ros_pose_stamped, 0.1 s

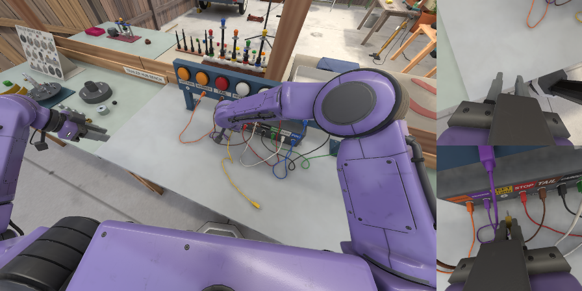R 586 -5 88, 47 -15 -87, -28 -96 1, 12. L 410 490 183, 35 -35 -87, -71 -71 0, 29. Base. Head 7 56. Camera 121 9 624, 55 7 -83, 12 -99 0
right_pose: {position: {x: 0.5865, y: -0.0051, z: 0.0875}, orientation: {x: 0.957, y: -0.137, z: 0.254, w: 0.041}}
right_gripper: {position: 0.0123}
left_pose: {position: {x: 0.4098, y: 0.4895, z: 0.1829}, orientation: {x: 0.893, y: -0.368, z: 0.239, w: 0.099}}
left_gripper: {position: 0.0293}
base: {forward: 0.0000, left: 0.0000, turn_left: 0.000}
head: {pan: 0.123, tilt: 0.979}

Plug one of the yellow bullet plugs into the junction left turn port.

right_pose: {position: {x: 0.6206, y: -0.0118, z: 0.0593}, orientation: {x: 0.956, y: -0.137, z: 0.257, w: 0.039}}
right_gripper: {position: 0.0000}
left_pose: {position: {x: 0.4099, y: 0.4894, z: 0.1828}, orientation: {x: 0.893, y: -0.369, z: 0.239, w: 0.100}}
